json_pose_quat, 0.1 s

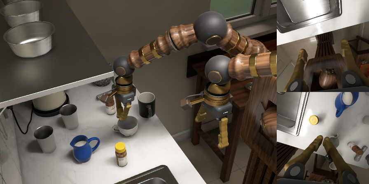R 535 -348 195, 14 2 -99, 14 -99 0, 3. L 360 -56 308, 0 1 -100, 0 -100 -1, 100. Camera 763 413 924, -29 -73 -62, -91 40 -5
{"right": {"position": [0.535, -0.348, 0.195], "rotation": [0.004, -0.995, -0.073, -0.069], "gripper": 0.003}, "left": {"position": [0.360, -0.056, 0.308], "rotation": [0.003, -1.000, 0.000, 0.000], "gripper": 0.100}}

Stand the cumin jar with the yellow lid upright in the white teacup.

{"right": {"position": [0.557, -0.311, 0.178], "rotation": [0.004, -0.995, -0.073, -0.068], "gripper": 0.043}, "left": {"position": [0.360, -0.055, 0.308], "rotation": [0.002, -1.000, 0.000, 0.000]}}
